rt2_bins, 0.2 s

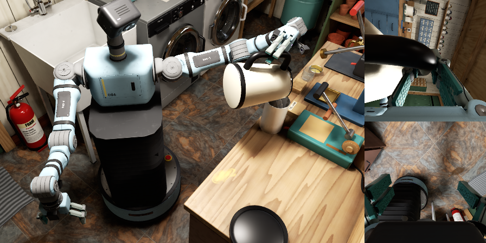R 553 -211 804, 0 0 -100, 0 -100 0, 120. L 282 520 1255, 76 -64 6, 7 18 98, 22. Camera 1079 146 1864, -67 7 -74, 10 99 0

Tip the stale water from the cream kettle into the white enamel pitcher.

0 128 128 128 128 128 128 0 128 136 130 118 127 131 255
